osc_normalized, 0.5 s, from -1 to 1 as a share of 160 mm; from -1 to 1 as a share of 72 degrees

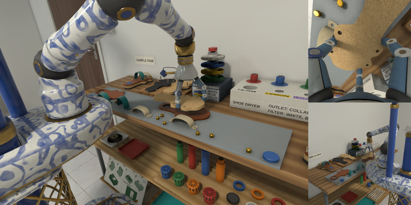R 437 -255 69, 1 -1 -100, 100 2 1, 112, tips 0 -66 147, 55 31 147, -54 31 147. Base. Camera -159 -640 370, 66 64 -40, 66 -74 -10

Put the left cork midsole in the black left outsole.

[-0.007, 0.716, 0.100, 0.005, 0.001, 0.291, -0.36, 0.000, 0.000, 0.000, 0.000, 0.000, 0.000, 0.000, 0.000, 0.000, 0.000, 0.000, 0.000]
